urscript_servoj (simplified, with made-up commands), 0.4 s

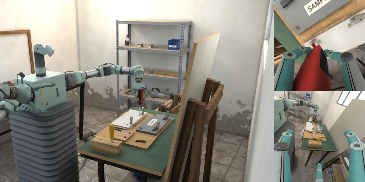R joints 49 63 7 105 -80 110 -140, 374 -299 463, 19 94 -29, 95 -25 -17, 142, tips 0 -82 147, 71 41 147, -71 41 147. L joints 110 77 -109 73 -123 110 -128, 427 629 176, 2 2 -100, 5 -100 -2, 38, tips 0 22 145, 29 -15 146, -22 -15 145. Torso joints 401. Base. Camera 1344 -1160 859, -44 85 -29, 88 47 1
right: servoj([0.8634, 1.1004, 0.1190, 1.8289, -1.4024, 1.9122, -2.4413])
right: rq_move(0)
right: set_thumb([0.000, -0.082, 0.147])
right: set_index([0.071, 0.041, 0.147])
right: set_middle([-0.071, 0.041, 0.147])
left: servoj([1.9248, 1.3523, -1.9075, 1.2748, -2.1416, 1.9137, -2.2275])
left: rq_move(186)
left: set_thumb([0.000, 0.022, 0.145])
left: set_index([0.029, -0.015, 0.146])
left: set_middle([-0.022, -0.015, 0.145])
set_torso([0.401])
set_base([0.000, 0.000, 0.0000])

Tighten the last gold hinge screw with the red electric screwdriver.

right: servoj([0.8617, 1.1010, 0.1208, 1.8291, -1.4018, 1.9124, -2.4419])
left: servoj([1.9359, 1.3551, -1.9060, 1.2806, -2.1512, 1.9283, -2.2314])
left: rq_move(213)
left: set_thumb([0.000, 0.010, 0.140])
left: set_index([-0.009, -0.002, 0.125])
left: set_middle([0.013, -0.004, 0.125])
set_base([0.000, 0.000, 0.0005])
